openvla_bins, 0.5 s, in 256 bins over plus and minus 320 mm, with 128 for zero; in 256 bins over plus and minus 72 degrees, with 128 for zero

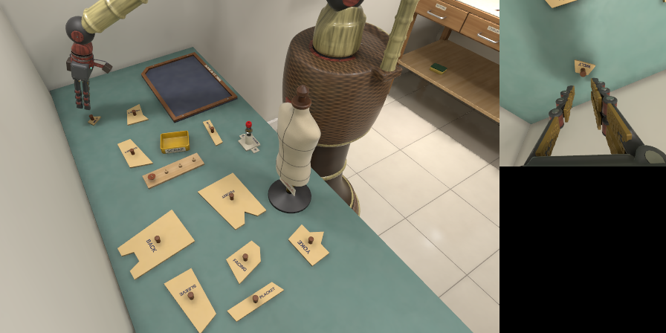R -608 -243 1231, -30 65 70, 6 75 -66, 30. Base. Camera 852, -1 -66 -75

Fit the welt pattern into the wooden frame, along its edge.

129 139 139 128 129 129 59 128 128 128
